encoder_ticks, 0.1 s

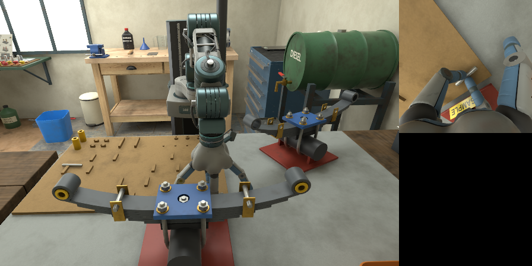R joints -17 15 47 77 0 57 -3, 693 69 27, 0 0 -100, 100 9 0, 2, tips 0 -10 158, 107 0 150, 0 11 158, -107 0 151. Torso joints 591. Base. Camera 1216 36 487, -89 1 -46, 2 100 -2
1853,2215,2580,2921,2051,2692,2016,2,0,-10,158,107,0,150,0,11,158,-107,0,151,591,0,0,2048

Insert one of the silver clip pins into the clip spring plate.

1842,2220,2599,2887,2052,2706,2124,0,0,-5,155,107,0,150,0,3,154,-107,0,151,591,0,0,2048
